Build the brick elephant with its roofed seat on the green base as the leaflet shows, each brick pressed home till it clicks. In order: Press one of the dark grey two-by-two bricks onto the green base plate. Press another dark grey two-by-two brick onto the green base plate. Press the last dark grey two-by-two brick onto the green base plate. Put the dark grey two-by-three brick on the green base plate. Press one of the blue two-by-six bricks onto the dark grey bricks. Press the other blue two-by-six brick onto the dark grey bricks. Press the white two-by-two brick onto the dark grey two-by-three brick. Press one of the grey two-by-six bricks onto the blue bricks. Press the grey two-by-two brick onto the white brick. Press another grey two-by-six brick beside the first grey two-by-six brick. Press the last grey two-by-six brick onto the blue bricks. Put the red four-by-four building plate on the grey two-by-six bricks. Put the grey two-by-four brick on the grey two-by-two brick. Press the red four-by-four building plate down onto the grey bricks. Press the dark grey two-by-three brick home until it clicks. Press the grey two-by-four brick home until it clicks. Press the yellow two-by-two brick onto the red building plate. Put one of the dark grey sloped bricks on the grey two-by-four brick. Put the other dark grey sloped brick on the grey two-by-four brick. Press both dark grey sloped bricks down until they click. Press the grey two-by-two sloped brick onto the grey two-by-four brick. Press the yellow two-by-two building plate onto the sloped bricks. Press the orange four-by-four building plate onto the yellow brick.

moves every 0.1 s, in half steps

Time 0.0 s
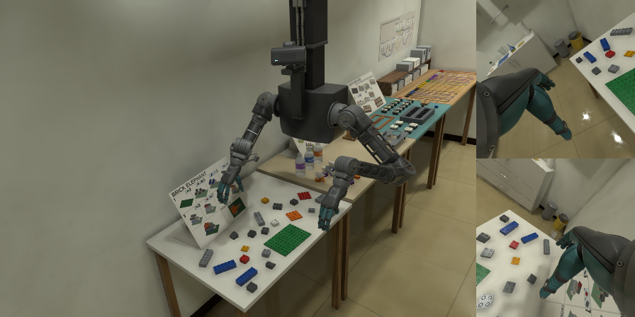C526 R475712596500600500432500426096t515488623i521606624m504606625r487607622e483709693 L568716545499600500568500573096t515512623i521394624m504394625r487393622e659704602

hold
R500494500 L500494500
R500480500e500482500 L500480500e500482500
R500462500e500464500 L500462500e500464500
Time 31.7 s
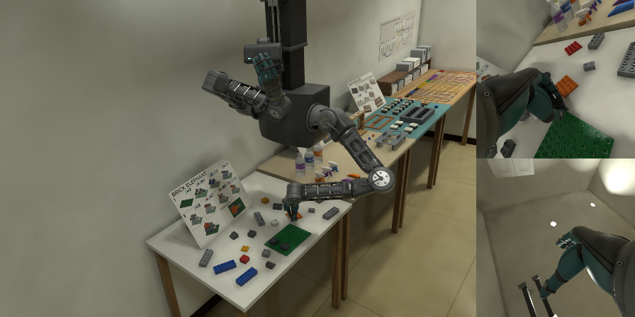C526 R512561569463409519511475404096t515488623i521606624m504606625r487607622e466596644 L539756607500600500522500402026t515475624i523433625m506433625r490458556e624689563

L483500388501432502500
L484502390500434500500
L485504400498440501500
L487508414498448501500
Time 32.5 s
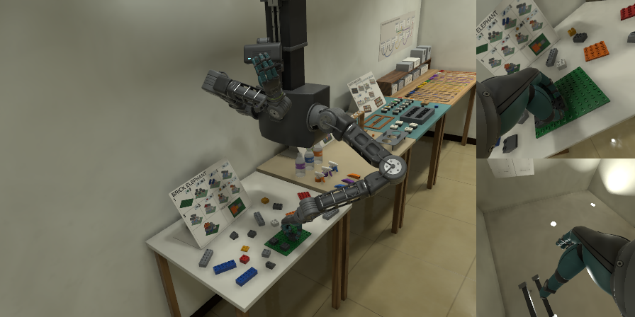C526 R512561569463409519511475404096t515488623i521606624m504606625r487607622e466596644 L535760580500600500573500432026t515475624i523433625m506433625r490458556e633678562

hold
hold
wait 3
L502508501500502500500
L503514503500504500500
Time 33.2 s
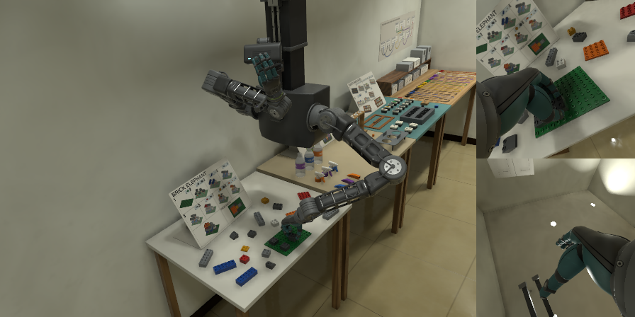C526 R512561569463409519511475404096t515488623i521606624m504606625r487607622e466596644 L535761580500600500572500431026t515475624i523433625m506433625r490458556e633678562

L506514505500504500500
L503508503
L501506502
L496504501
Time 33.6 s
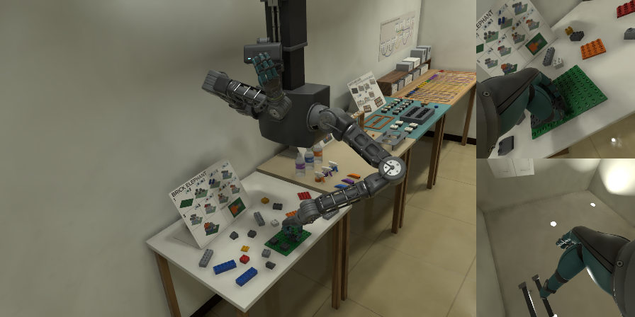C526 R512561569463409519511475404096t515488623i521606624m504606625r487607622e466596644 L536763580500600500571500430026t515475624i523434625m506433625r490458556e633679562

L495502497
L496502495
L500502494
L505502496t500482495r500499500
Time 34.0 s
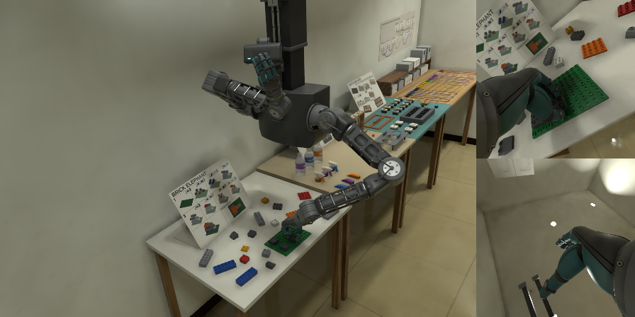C526 R512561569463409519511475404096t515488623i521606624m504606625r487607622e466596644 L535763580500600500571500430026t516475624i523434625m506433625r490458556e633680562

L506502500
L506502505
L500502506
L497502505
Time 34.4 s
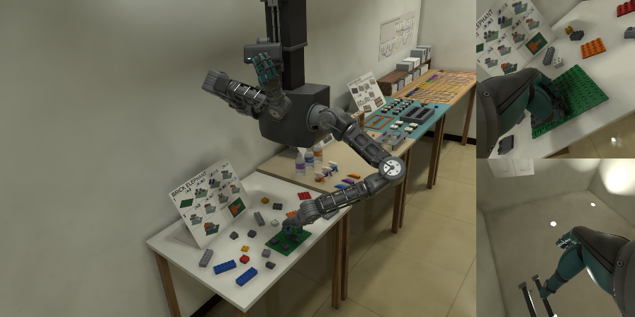C526 R512561569463409519511475404096t515488623i521606624m504606625r487607622e466596644 L536763580500600500571500430027t515475624i523434625m506434625r490457556e633679562

L494502502
L495504497
L497504497
L501504496
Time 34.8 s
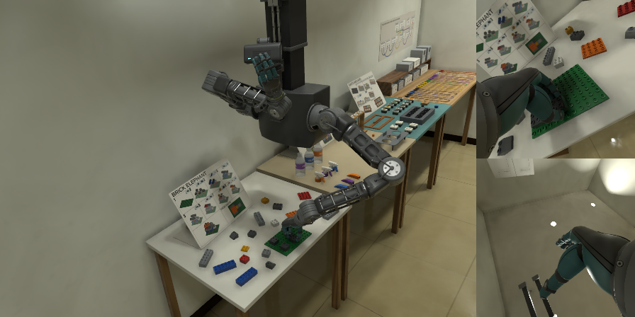C526 R512561569463409519511475404096t515488623i521606624m504606625r487607622e466596644 L535763580500600500571500430026t515475624i523434625m506434625r490457556e633680562

hold
L502504499
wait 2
L500506500t502474491i498513496m500512495
L500510500t503471490i498514496m500513495
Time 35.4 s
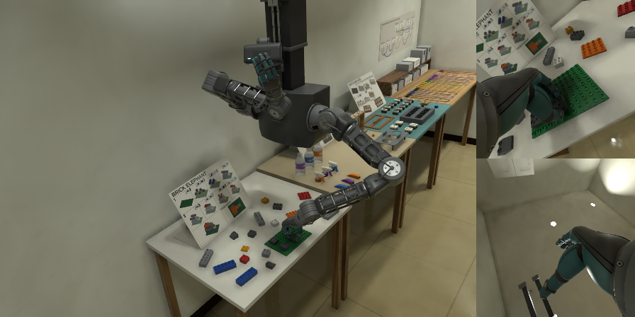C526 R512561569463409519511475404096t515488623i521606624m504606625r487607622e466596644 L535763580500600500571500430026t515475624i523434625m506434625r490457556e633680562

L500514500
L502518499
L502518499
L500516500
L500516500
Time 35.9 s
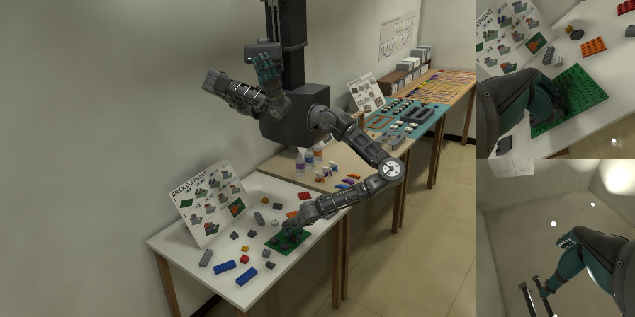C526 R512561569463409519511475404096t515488623i521606624m504606625r487607622e466596644 L535764580499600500571500430026t515475624i523434625m507434624r490457556e633680562

hold
L502508499
L502500501
hold
L500502500
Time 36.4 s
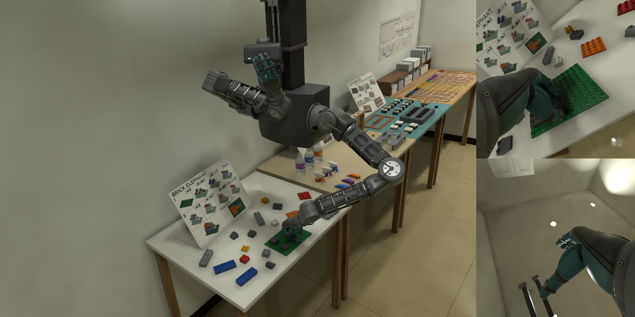C526 R512562569463409519511475404096t515488623i521606624m504606625r487607622e466596644 L535764580500600500571500430026t515475624i523434625m507434625r490457556e633680562

L500502500
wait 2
L500500500t501485496i499507498m499507498
L500498500t500501500i500501500m500501500
L500494500t500502500i500498500m500498500
L500488500t500504500i500496500m500496500
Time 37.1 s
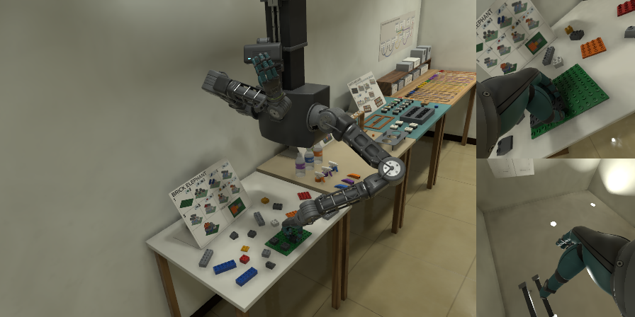C526 R512561569463409519511475404096t515488623i521606624m504606625r487607622e466596644 L535763580500600500571500430030t515477624i523432625m507432625r490457556e633680562

L500472500t500509500i500489500m500489500r500501502
L496458501t500511500i500488500m500488500r500501505
L481458506500498500500t500508500r500501505
L460466512500494500500t500503500i501496500r500501506
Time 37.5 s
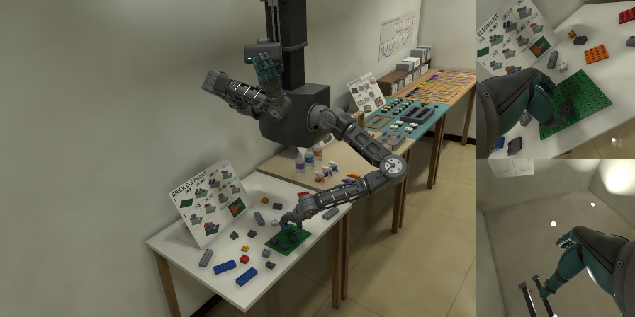C526 R512561569463409519511475404096t515488623i521606624m504606625r487607622e466596644 L533756580500600500572500431052t515487624i523420625m507420625r490458561e634677561

L433480526500490500500r500501505
L412490535500488500500t500499500r500501504
L403498539500486500500
L401500538500484500500
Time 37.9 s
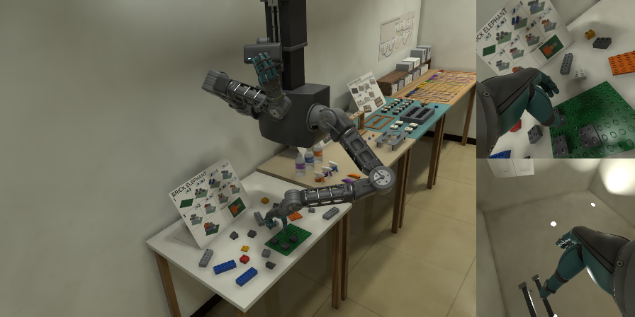C526 R512561569463409519511475404096t515488623i521606624m504606625r487607622e466596644 L516754587500600500578500437052t515487624i524420625m507420625r490459565e623689562

L403500538500484500500
L403502538501486502500r500500501
L408502536501488502500
L420504532500488500500
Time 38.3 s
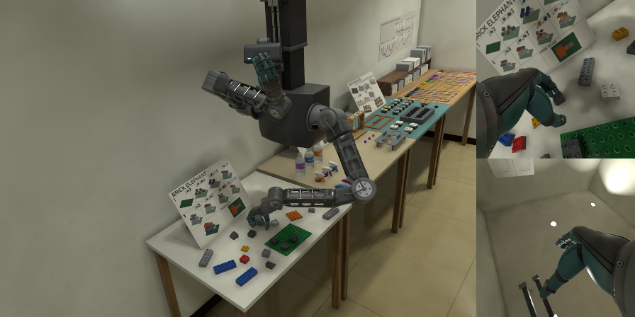C526 R512561569463409519511475404096t515488623i521606624m504606625r487607622e466596644 L497754594500600500583500445052t515487624i524420625m507420625r490459566e607701566

L437510525498490501500
L453516518498492501500
L476514509
L490506503501498502500
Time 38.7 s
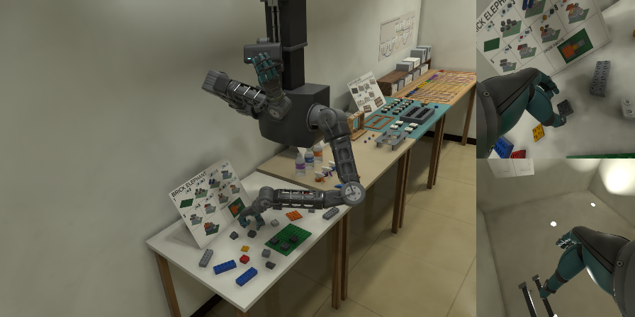C526 R512561569463409519511475404096t515488623i521606624m504606625r487607622e466596644 L489756597500600500586500449052t515487624i524420625m507420625r490459566e597706569

hold
hold
hold
L500522500t500495500i500505500m500505500
L501542502
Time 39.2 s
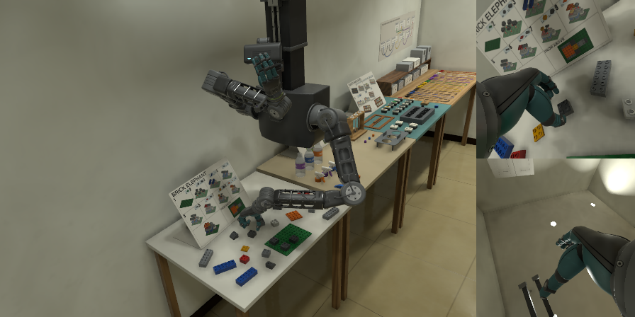C526 R512561569463409519511475404096t515488623i521606624m504606625r487607622e466596644 L489758597499600500586500449050t515486624i524421625m507420625r490459566e598707569

L501548502499498498500t500495500i500505500
L501534502t500496500i500505500m500504500
L500520500500500500500t500496500i500505500m500504500
Lt500496500i500505500m500504500
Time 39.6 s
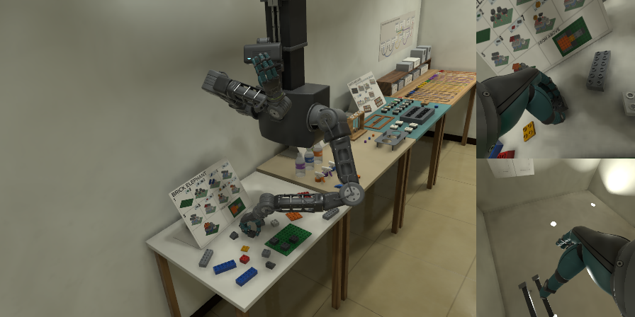C526 R512561569463409519511475404096t515488623i521606624m504606625r487607622e466596644 L489765597500600500586500450038t515480624i524428625m507427625r490459566e597708571

Lt500496500i500505500m500504500
L500500500t500496500i500505500m500504500
Lt500496500i500505500m500504500
Lt500499500i500503500m500504500
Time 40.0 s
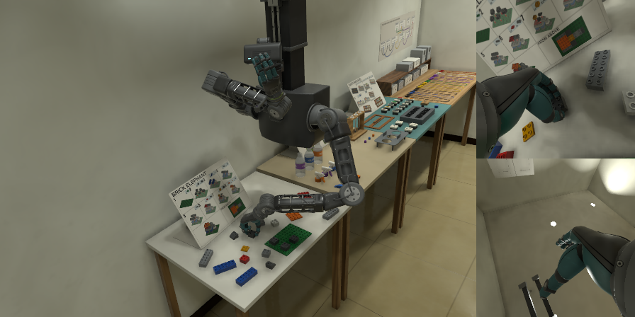C526 R512561569463409519511475404096t515488623i521606624m504606625r487607622e466596644 L489765597500600500586500449029t515477625i524433626m507431625r490459566e597708571

Li500501500m499500500
L500498500t500492498i499504499m500502499r500500499
L502482499t501484496i499507498m500505498r500500497
L508464498500502500500t502480495i498509497m500508497
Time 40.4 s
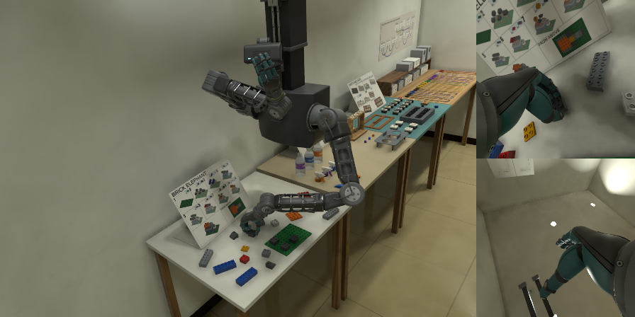C526 R512562569463409519511475404096t515488623i521606624m504606625r487607622e466596644 L489763597500600500586500449027t515475624i524434626m507432625r490459564e598708571

L531456493500508500500i499510497r500500497
L559462488500512500500m499509497r500500497
L587470482500516500500
L599478481502516499500r500500497
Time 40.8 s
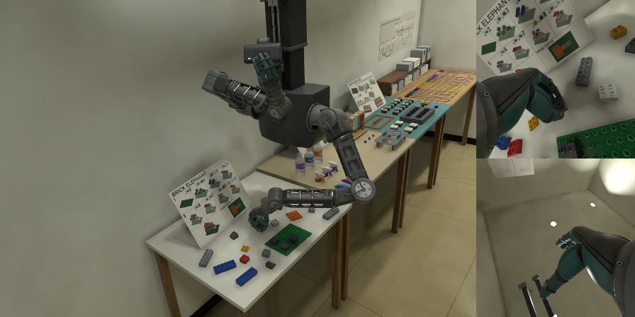C526 R512561569463409519511475404096t515488623i521606624m504606625r487607622e466596644 L502756595499600499581500442027t515475624i524434625m506432625r490459561e607702566

L600486478502518499500
L596494479499516498500i498510497r500499497
L585504483499516498500
L569514488500512500500
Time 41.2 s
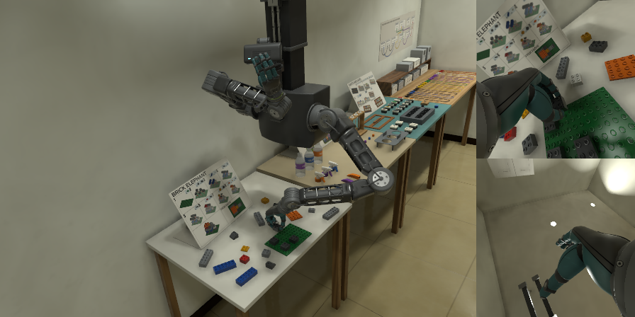C526 R512561569463409519511475404096t515488623i521606624m504606625r487607622e466596644 L520755591500600500574500433027t515475624i523434625m506433625r490458558e623690563

L543528491502508499500t501482495r500499498
L520534496
L504524499500502500500
L501510502500502500500
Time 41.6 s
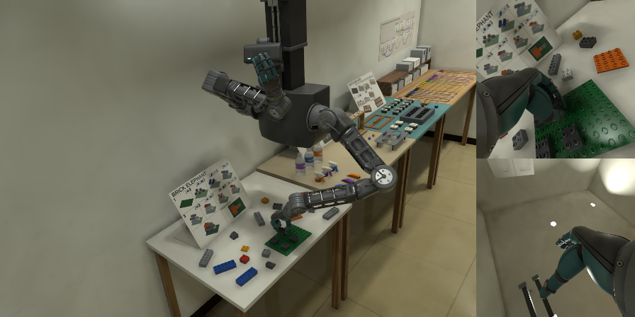C526 R512561569463409519511475404096t515488623i521606624m504606625r487607622e466596644 L524760591500600500573500431027t515475624i523434625m506433625r490458556e626688563

hold
L500500500
hold
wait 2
L500506500499496498500
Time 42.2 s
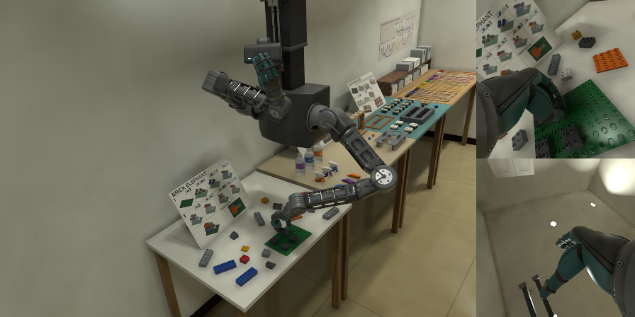C526 R512561569463409519511475404096t515488623i521606624m504606625r487607622e466596644 L524761591500600500572500431027t515475624i523434625m506433625r490458556e626688563

L501512502499494498500
L501514504499494498500
L504508505
L499504502
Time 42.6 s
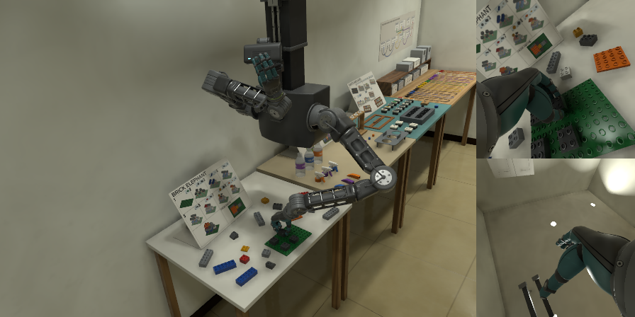C526 R512561569463409519511475404096t515488623i521606624m504606625r487607622e466596644 L525763591501600500575499433027t515475624i523434625m506433625r490458556e626689564

L496502501
L495502497
L496500495
L500500494
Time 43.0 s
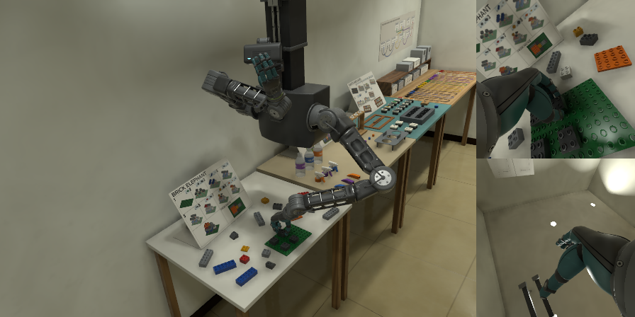C526 R512561569463409519511475404096t515488623i521606624m504606625r487607622e466596644 L524763591501600500575499433027t515475624i523434625m506433625r490458556e625689564

L505500496
L507502502
L504502505
L500502506
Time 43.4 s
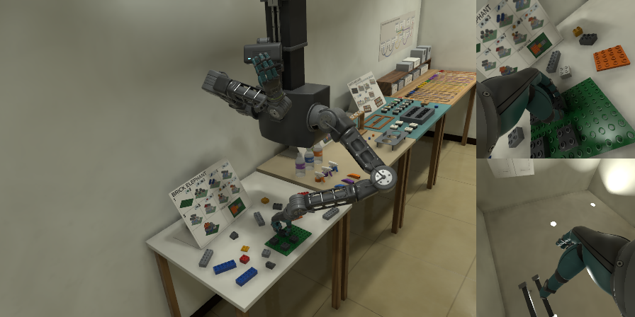C526 R512561569463409519511475404096t515488623i521606624m504606625r487607622e466596644 L525763591501600500575499433027t515475624i523434625m506433625r490458556e626689564

L495502506
L494502502
L495502497
L498502494
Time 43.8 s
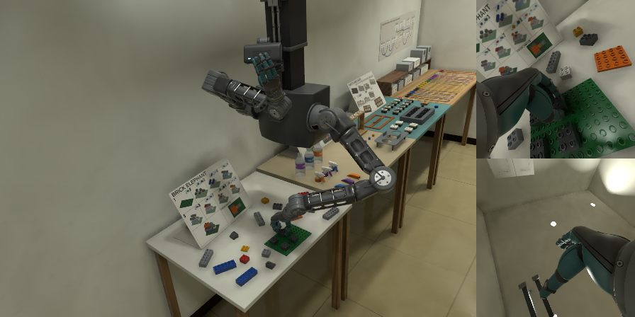C526 R512561569463409519511475404096t515488623i521606624m504606625r487607622e466596644 L524763591501600500575499433027t515475624i523434625m506433625r490458556e625690564

L502502493
L503502497
hold
L503502503
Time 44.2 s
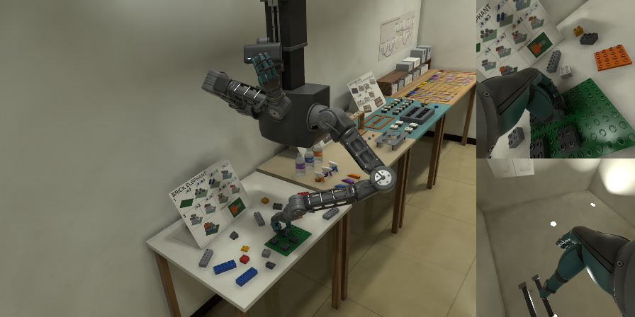C526 R512561569463409519511475404096t515488623i521606624m504606625r487607622e466596644 L524763591501600500575499433027t515475624i523434625m506433625r490458556e626689564

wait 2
L501502502
hold
L501504502t502474491i499514496m500511496r500499500
L501508502t502471490i498515495m500512495
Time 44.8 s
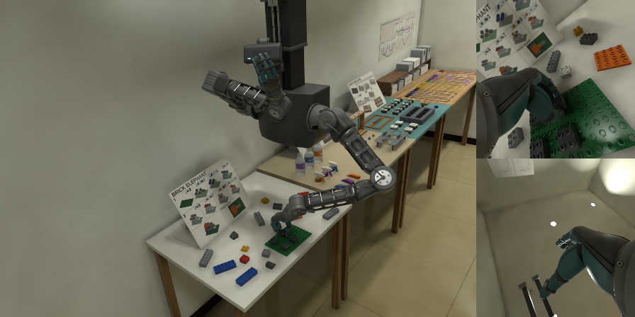C526 R512561569463409519511475404096t515488623i521606624m504606625r487607622e466596644 L524763591501600500575499433026t515475624i524434625m506433625r490457556e626689564

L501512502i498516495m500513495
L501514502
L501516502t502471490
L501516502
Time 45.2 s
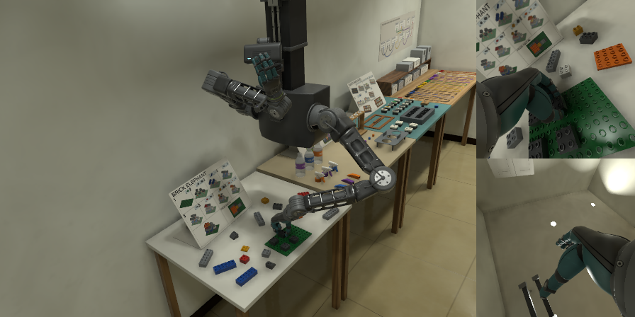C526 R512561569463409519511475404096t515488623i521606624m504606625r487607622e466596644 L524764591501600500575499434026t515475624i524435625m507433624r490457556e625690564

L502516501m499512496
hold
L502512501
L502504501
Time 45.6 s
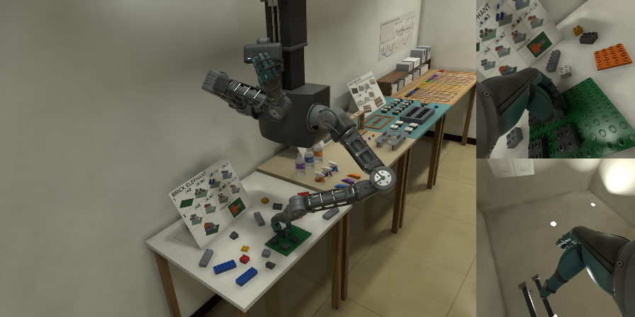C526 R512562569463409519511475404096t515488623i521606624m504606625r487607622e466596644 L524764591501600500575499434026t515475624i524435625m506433624r490457556e626690564

L502500501
hold
Lt504471490m500513495
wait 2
L500500500t501485496i499508498m499507498
L500496500t499500500i499500500m499500500
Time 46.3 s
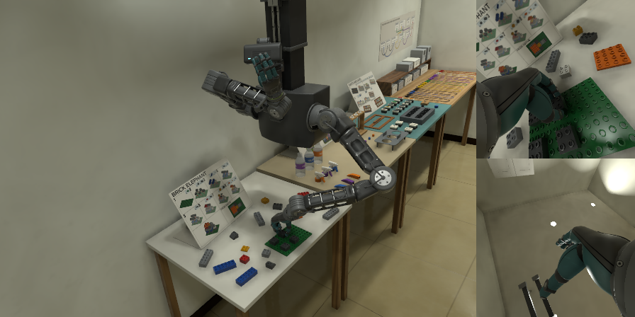C526 R512561569463409519511475404096t515488623i521606624m504606625r487607622e466596644 L524764591501600500575499433027t515475624i524434625m506433625r490457556e626689564

L500494500t500502500i500498500m500498500
L500488500t500504500i500496500m500496500
L498472501t500509500i500489500m500489500r500501502
L499458502500502500500t500511500i500487500m500488500r500502506
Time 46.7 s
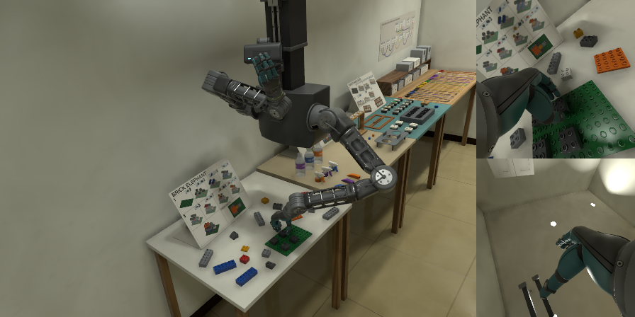C526 R512561569463409519511475404096t515488623i521606624m504606625r487607622e466596644 L524760591501600500575499433041t514482624i523426625m506425625r490457557e626688564

L499458517500510500500t500508500i500491500m500492500r500503507
L498466536500522500500t501503500r500502506
L498478563502534499500r500501504
L497490580502544499500
